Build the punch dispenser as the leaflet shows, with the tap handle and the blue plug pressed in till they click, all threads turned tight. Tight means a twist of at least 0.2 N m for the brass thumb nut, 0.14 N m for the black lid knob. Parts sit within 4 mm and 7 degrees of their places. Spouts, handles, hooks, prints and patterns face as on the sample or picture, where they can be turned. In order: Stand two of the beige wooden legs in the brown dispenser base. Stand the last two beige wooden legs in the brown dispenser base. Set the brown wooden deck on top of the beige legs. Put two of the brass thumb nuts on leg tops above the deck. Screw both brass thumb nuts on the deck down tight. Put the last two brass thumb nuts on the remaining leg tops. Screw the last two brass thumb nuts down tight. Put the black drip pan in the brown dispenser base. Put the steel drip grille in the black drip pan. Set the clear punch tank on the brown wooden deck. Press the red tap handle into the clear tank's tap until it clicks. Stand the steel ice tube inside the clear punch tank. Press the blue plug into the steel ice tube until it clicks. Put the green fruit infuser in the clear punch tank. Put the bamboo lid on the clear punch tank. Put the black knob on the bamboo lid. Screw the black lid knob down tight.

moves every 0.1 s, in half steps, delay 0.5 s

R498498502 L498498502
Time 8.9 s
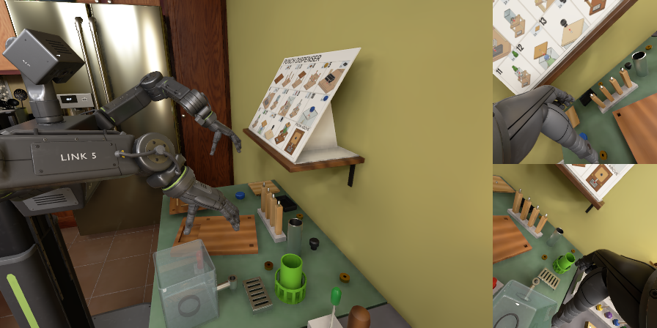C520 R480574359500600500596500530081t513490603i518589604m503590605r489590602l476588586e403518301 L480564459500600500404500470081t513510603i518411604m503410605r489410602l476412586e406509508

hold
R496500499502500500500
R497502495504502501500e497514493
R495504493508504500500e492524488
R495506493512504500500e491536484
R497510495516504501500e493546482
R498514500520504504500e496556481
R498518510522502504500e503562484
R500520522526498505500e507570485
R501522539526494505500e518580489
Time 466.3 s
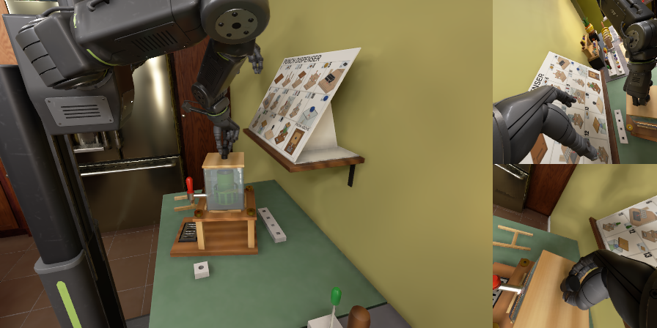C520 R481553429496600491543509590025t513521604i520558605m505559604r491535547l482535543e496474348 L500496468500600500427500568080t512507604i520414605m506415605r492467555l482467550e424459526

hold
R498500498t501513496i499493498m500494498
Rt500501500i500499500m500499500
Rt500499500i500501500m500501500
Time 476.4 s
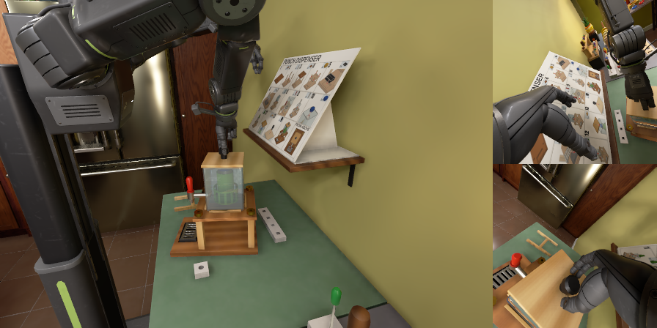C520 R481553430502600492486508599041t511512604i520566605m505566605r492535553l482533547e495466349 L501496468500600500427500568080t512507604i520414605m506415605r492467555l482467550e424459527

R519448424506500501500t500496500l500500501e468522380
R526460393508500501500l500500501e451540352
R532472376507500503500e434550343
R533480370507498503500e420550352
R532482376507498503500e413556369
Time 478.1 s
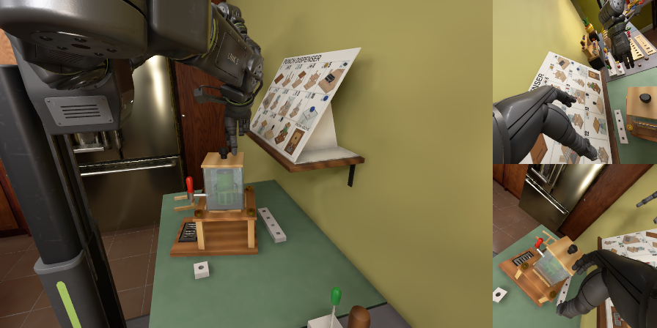C520 R491540393500600500486500599060t512503605i520575605m505575605r492534555l482533549e470481303 L501496468500600500427500568080t512507604i520414605m506415605r492467555l482467550e424459526

hold
hold
hold
hold
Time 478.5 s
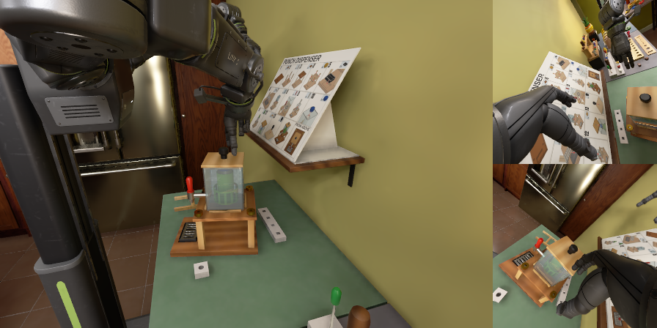C520 R491540393500600500486500599060t512503605i520575605m505575605r492534555l482533549e470481303 L501496468500600500427500568080t512507604i520414605m506415605r492467555l482467550e424459526

hold
hold
hold
hold
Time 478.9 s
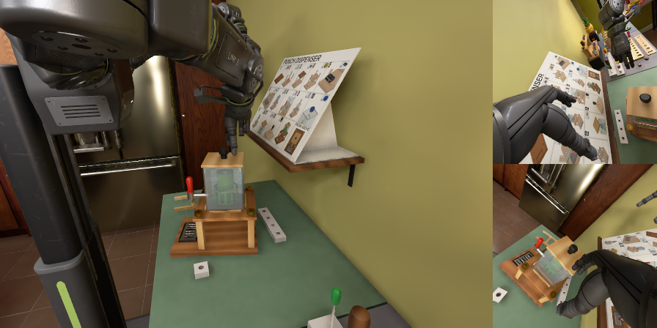C520 R491540393500600500486500599060t512503605i520575605m505575605r492534555l482533549e470481303 L501496468500600500427500568080t512507604i520414605m506415605r492467555l482467550e424459526

done
